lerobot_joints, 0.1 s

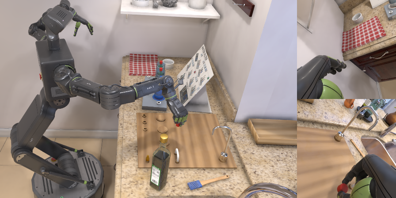R joints 114 65 -115 81 63 -84 85, 525 -543 122, 1 0 -100, 36 -93 1, 7, tips 15 30 124, 16 59 125, 7 45 63, -10 42 56, -22 41 51. L joints 112 107 -62 131 103 -97 26, 260 403 251, 0 -1 -100, -100 0 0, 96, tips 15 12 123, 21 -106 124, 4 -106 125, -13 -107 122, -28 -104 102. Torso joints 421. Base. Camera -106 -1470 1022, 36 74 -57, 92 -39 7
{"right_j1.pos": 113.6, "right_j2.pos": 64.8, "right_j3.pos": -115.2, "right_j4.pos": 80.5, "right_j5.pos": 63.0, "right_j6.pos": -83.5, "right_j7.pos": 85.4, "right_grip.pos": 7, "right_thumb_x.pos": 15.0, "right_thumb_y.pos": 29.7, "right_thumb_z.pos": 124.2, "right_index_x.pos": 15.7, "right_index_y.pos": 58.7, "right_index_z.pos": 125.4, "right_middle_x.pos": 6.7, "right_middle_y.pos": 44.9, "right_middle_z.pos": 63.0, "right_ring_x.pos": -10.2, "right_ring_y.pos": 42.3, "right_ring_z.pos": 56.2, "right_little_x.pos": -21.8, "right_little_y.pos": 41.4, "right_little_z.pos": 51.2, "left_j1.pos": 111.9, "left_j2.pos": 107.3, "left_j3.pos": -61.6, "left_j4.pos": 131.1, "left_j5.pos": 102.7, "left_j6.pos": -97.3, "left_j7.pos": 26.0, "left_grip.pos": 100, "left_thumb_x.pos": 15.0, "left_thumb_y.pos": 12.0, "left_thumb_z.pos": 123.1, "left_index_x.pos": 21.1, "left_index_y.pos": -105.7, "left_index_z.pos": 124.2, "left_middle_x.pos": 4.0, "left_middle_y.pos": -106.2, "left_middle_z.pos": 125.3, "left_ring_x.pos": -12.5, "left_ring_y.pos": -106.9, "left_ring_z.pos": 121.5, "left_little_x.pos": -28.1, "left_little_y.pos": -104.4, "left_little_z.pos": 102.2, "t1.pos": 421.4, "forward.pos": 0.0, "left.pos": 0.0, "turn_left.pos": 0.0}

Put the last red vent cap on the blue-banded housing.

{"right_j1.pos": 115.2, "right_j2.pos": 61.9, "right_j3.pos": -113.4, "right_j4.pos": 85.6, "right_j5.pos": 64.7, "right_j6.pos": -86.4, "right_j7.pos": 85.7, "right_grip.pos": 0, "right_thumb_x.pos": 16.1, "right_thumb_y.pos": 43.2, "right_thumb_z.pos": 120.6, "right_index_x.pos": 18.0, "right_index_y.pos": 45.4, "right_index_z.pos": 120.8, "right_middle_x.pos": 6.6, "right_middle_y.pos": 44.9, "right_middle_z.pos": 63.2, "right_ring_x.pos": -10.4, "right_ring_y.pos": 42.3, "right_ring_z.pos": 56.1, "right_little_x.pos": -21.2, "right_little_y.pos": 40.8, "right_little_z.pos": 51.2, "left_j1.pos": 111.9, "left_j2.pos": 107.4, "left_j3.pos": -61.6, "left_j4.pos": 131.1, "left_j5.pos": 102.7, "left_j6.pos": -97.3, "left_j7.pos": 26.0, "left_grip.pos": 100, "left_thumb_x.pos": 15.0, "left_thumb_y.pos": 12.0, "left_thumb_z.pos": 123.1, "left_index_x.pos": 21.1, "left_index_y.pos": -105.6, "left_index_z.pos": 124.2, "left_middle_x.pos": 4.0, "left_middle_y.pos": -106.2, "left_middle_z.pos": 125.3, "left_ring_x.pos": -12.6, "left_ring_y.pos": -106.9, "left_ring_z.pos": 121.5, "left_little_x.pos": -28.2, "left_little_y.pos": -104.3, "left_little_z.pos": 102.2, "t1.pos": 421.3, "forward.pos": 0.1, "left.pos": -0.1, "turn_left.pos": 0.0}
